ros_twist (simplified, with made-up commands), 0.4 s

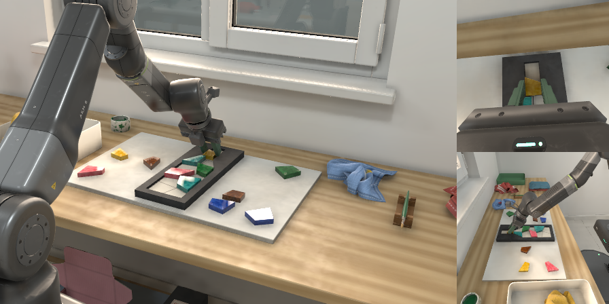R 772 58 49, 54 3 -84, 5 -100 0, 31. Base. Camera -330 -565 605, 81 42 -41, 47 -88 3

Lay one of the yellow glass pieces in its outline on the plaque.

twist: {linear: {x: -0.001, y: 0.001, z: -0.003}, angular: {x: 0.00, y: 0.00, z: 0.00}}
gripper: {position: 0.046}
cmd_vel: {linear: {x: 0.000, y: 0.000}, angular: {z: 0.000}}
